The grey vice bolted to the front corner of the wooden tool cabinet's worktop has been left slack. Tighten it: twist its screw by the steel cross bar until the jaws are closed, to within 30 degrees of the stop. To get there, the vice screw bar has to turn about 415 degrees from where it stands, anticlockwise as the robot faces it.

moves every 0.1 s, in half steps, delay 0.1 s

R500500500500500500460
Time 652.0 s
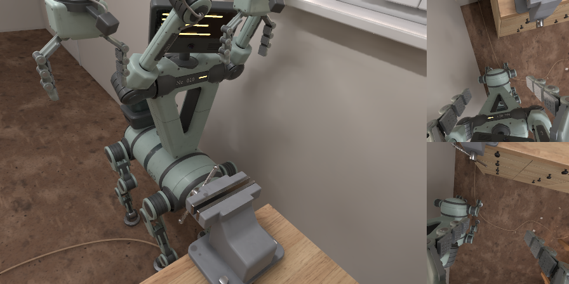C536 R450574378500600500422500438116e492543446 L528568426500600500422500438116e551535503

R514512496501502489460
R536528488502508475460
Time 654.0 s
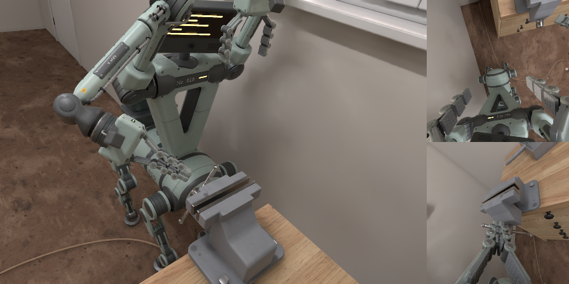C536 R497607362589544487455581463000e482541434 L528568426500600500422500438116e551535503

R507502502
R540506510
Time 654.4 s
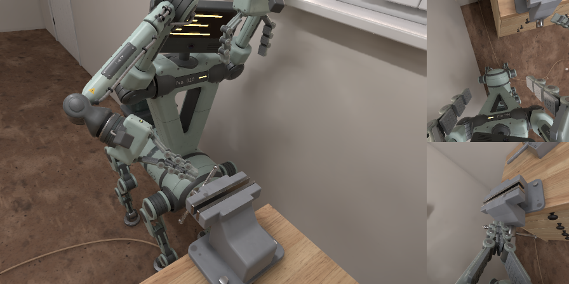C536 R503608363589544487454581463000e485542436 L528568426500600500422500438116e552535503

R565526545
R553544544
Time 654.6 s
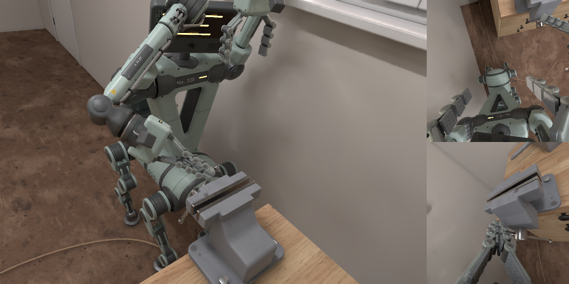C536 R512611368589544486454581463000e493544444 L528568426500600500422500438116e551535503

R550562541
R532576527
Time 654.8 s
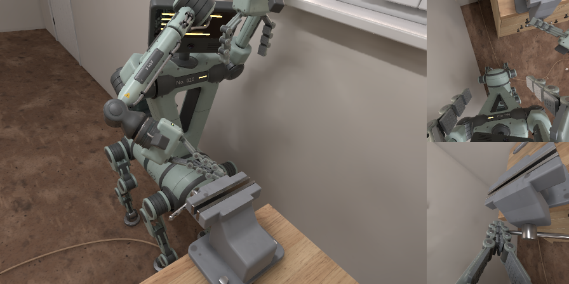C536 R516615372589544486454581463000e495545445 L528568426500600500422500438116e551535503

R513584511e513522462
R492586494
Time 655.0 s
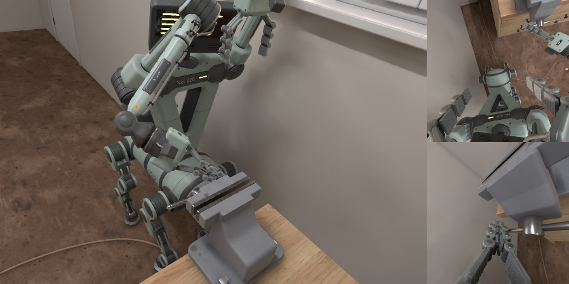C536 R519623374589544486454581463000e498547444 L528568427500600500422500438116e552535503

R479582483
R460568465
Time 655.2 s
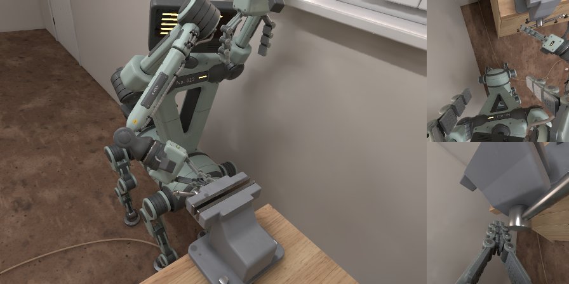C536 R518632373589544487455581463000e498550438 L528568427500600500422500438116e551535503

R448552452
R438530446
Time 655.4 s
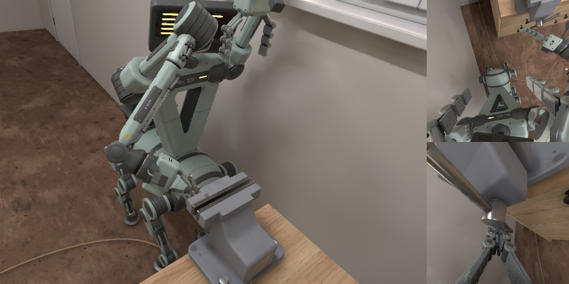C536 R513638369589544488455581463000e497553429 L528568427500600500422500438116e552535503

R435508442
R435482442
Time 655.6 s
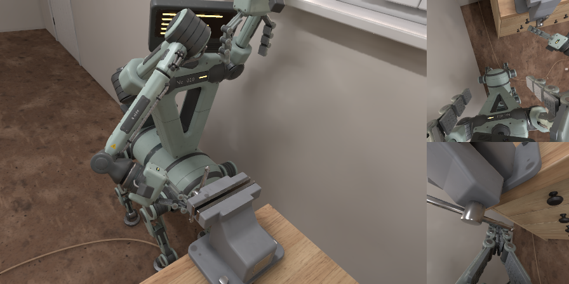C536 R505640363589544488455581463000e491556418 L528568427500600500422500438116e552535503

R442458445
R455438454
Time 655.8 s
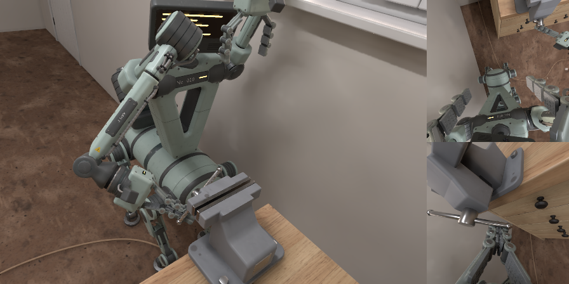C536 R500638359589544489455581463000e488556416 L528568427500600500422500438116e552535503

R469424467
R485414481
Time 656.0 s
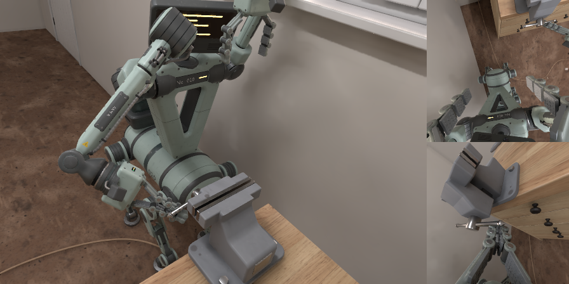C536 R497631355589545488454581463000e485554416 L528568426500600500422500438116e552535503

R504412499
R524416514
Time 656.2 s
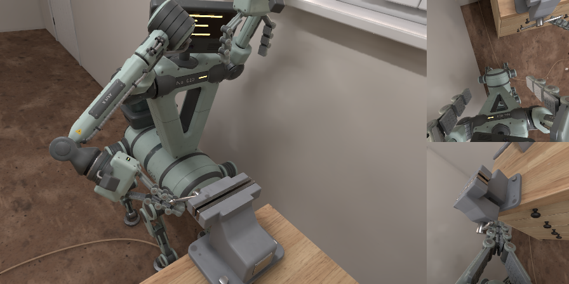C536 R496623354589545488454581464000e484551419 L528568426500600500422500438116e551535503

R539426529
R554444542
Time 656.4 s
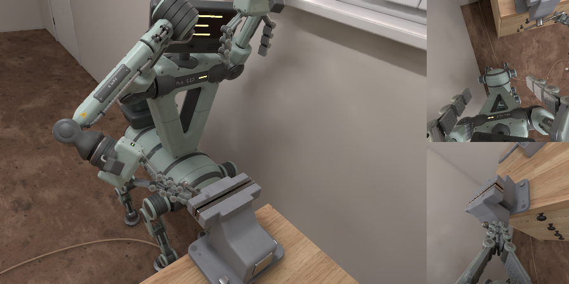C536 R499615356588545487454581464000e485548425 L528568426500600500422500438116e551535503

R565464551
R566494555
